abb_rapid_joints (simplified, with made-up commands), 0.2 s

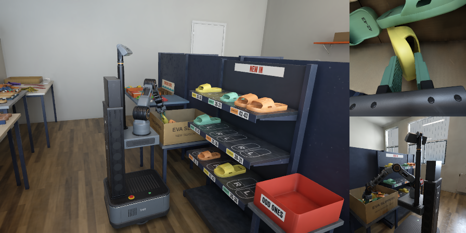R joints -55 43 88 -22 37 -15, 417 438 725, 32 7 -94, -94 8 -32, 24. Torso joints 326. Base. Camera -414 -1715 1375, 39 88 -27, 92 -40 3
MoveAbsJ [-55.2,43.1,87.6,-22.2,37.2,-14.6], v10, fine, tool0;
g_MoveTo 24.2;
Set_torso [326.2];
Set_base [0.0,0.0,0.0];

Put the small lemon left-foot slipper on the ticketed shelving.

MoveAbsJ [-55.1,43.1,87.6,-21.9,37.1,-15.0], v20, fine, tool0;
g_MoveTo 0.0;
